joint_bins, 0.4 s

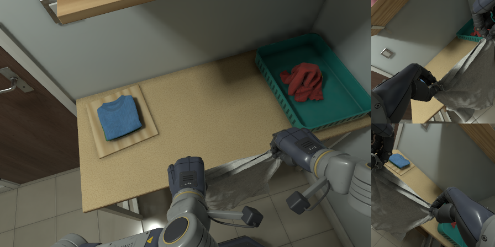R joints 38 99 -48 120 74 -106 64, 416 -104 1136, 13 2 -99, 98 17 13, 0, tips 10 54 118, 18 49 122, 2 61 127, -12 51 121, -27 52 110. L joints 38 98 -48 119 74 -106 63, 417 104 1136, 13 -3 -99, -97 18 -14, 0, tips 17 -43 122, 22 -57 126, 4 -55 125, -12 -51 122, -28 -53 110. Torso joints 535. Base. Camera 281 116 1687, 46 -4 -88, -25 -96 -9

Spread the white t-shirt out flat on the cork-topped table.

128 127 127 127 127 129 127 0 128 128 128 128 128 128 128 128 128 128 128 128 128 128 128 128 127 127 127 127 129 127 0 128 128 128 128 128 128 128 128 128 128 128 128 128 128 128 128 127 128 128
